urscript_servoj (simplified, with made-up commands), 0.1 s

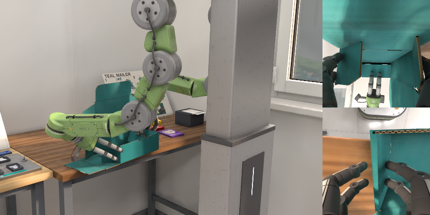R joints -12 -36 66 67 42 -112 -44, 417 -106 860, 7 10 -99, -6 99 10, 30, tips 18 -23 145, 18 24 145, -18 23 144, -18 -23 145. L joints 24 -10 24 70 101 -132 -149, 404 133 842, 3 -83 -56, 100 4 0, 126, tips 18 77 142, 18 -68 146, -18 -82 141, -18 81 141. Torso joints 785. Base. Camera -719 1044 1324, 66 -73 -21, -74 -67 2
right: servoj([-0.2018, -0.6286, 1.1603, 1.1638, 0.7302, -1.9612, -0.7765])
right: rq_move(194)
right: set_thumb([0.018, -0.023, 0.145])
right: set_index([0.018, 0.024, 0.145])
right: set_middle([-0.018, 0.023, 0.144])
right: set_ring([-0.018, -0.023, 0.145])
left: servoj([0.4263, -0.1748, 0.4145, 1.2291, 1.7596, -2.3044, -2.6040])
left: rq_move(0)
left: set_thumb([0.018, 0.077, 0.142])
left: set_index([0.018, -0.068, 0.146])
left: set_middle([-0.018, -0.082, 0.141])
left: set_ring([-0.018, 0.081, 0.141])
set_torso([0.785])
set_base([0.000, 0.000, 0.0000])

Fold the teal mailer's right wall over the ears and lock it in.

right: servoj([-0.2577, -0.6516, 1.2640, 1.1593, 0.7168, -2.1030, -0.6490])
right: rq_move(151)
right: set_thumb([0.018, -0.033, 0.146])
right: set_index([0.018, 0.034, 0.146])
right: set_middle([-0.018, 0.035, 0.146])
right: set_ring([-0.018, -0.033, 0.146])
left: servoj([0.4275, -0.1759, 0.4132, 1.2303, 1.7579, -2.3012, -2.6074])
left: set_thumb([0.018, 0.088, 0.137])
left: set_index([0.018, -0.085, 0.139])
left: set_middle([-0.018, -0.076, 0.143])
left: set_ring([-0.018, 0.075, 0.144])
set_base([0.000, 0.000, -0.0001])
